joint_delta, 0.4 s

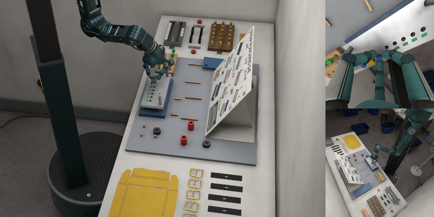R joints 62 -2 113 35 -90 123, 281 -246 101, 0 0 -100, -100 -1 0, 13, tips 0 -16 152, 12 7 152, -13 8 152. Torso joints 841. Base. Camera -193 -1729 1358, 24 70 -68, 94 -34 -2

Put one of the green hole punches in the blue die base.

R500500500500500500505t500499500i504502500m498501500 B500500500
